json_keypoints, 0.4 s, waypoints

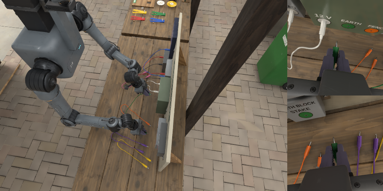R 529 -280 87, 50 -1 -87, -1 -100 0, 11. L 515 -25 181, 50 0 -87, 0 -100 -1, 12. Base. Camera 580 -614 1242, -7 47 -88, 99 15 0
{"right": {"points": [469.1, -278.9, 190.8, 529.0, -264.1, 86.7, 528.7, -295.4, 86.7]}, "left": {"points": [454.7, -25.7, 284.9, 514.4, -41.1, 180.7, 514.6, -9.5, 180.9]}, "base": [0.0, 0.0, 0.000]}

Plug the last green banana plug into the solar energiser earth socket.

{"right": {"points": [469.2, -279.0, 190.8, 528.9, -269.6, 86.7, 528.7, -289.9, 86.7]}, "left": {"points": [486.2, -46.6, 270.9, 545.8, -57.0, 166.8, 546.0, -37.0, 166.8]}, "base": [0.0, 0.1, 0.000]}
